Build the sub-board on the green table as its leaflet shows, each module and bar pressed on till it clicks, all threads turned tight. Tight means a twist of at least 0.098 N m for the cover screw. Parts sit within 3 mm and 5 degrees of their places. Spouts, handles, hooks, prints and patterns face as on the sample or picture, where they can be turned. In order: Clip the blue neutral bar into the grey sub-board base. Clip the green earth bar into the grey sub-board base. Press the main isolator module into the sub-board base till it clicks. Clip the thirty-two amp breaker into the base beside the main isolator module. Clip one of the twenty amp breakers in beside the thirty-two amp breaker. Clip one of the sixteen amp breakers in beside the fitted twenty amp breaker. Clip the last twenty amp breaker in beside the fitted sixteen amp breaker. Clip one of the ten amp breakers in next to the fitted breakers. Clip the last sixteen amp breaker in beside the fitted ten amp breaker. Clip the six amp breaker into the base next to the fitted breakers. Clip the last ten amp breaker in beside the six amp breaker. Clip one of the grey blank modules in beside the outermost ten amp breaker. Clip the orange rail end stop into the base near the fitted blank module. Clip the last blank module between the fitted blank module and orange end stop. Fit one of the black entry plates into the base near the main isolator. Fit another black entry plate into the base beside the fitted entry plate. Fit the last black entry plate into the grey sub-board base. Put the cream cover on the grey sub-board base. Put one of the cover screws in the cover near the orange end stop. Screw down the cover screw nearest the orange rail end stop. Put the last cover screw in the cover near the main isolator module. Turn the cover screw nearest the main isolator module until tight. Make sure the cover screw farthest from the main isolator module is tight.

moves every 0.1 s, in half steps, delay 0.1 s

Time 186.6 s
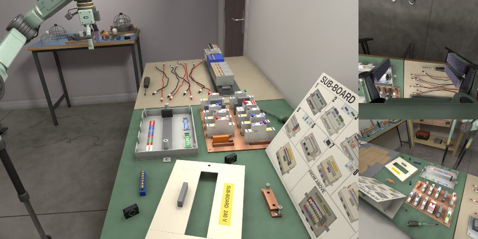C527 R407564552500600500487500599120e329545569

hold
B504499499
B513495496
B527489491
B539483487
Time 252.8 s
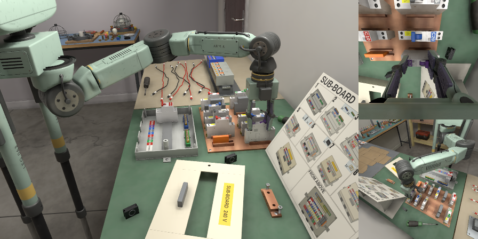C527 R557609450500600500600500502043e481556497

R484406509500480500500e485450498
R460400521500454500500e465436517
R438416533500426500500e446438539
R421444540501408502500e437454555
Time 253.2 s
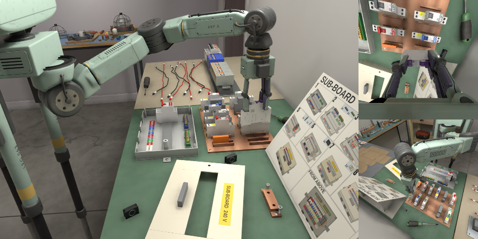C527 R550590454501600500594499533043e474544501

R419468541500402503500e438480562
R418482543500400503500e436492564
R415486545498396501500e436500564
R416486544498400501500
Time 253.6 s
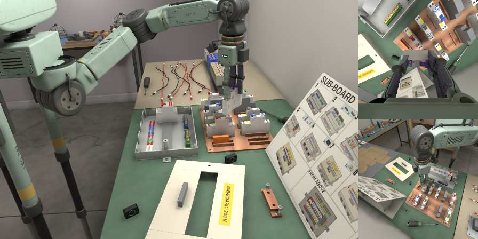C527 R533585462501600500549499587043e460541514

R418488543500400503500e434500552
R415488542500398503500
R415490542500396503500e423498546
R416492544498400501500e419498541
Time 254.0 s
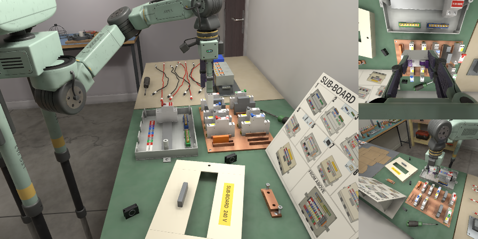C527 R515583471501600500478500598043e444539525

R416496544500400503500e415498537
R418502543500400503500e415504534
R418508543501398502500e413508531
R416520544500398500500e410522534
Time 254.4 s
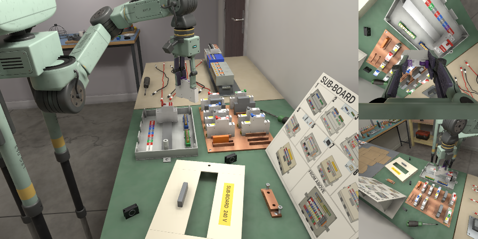C527 R498583480500600501419500559043e426540532

R419534541498402501500
R434558534498420501500
R450574525500440503500
R472570514501468502500
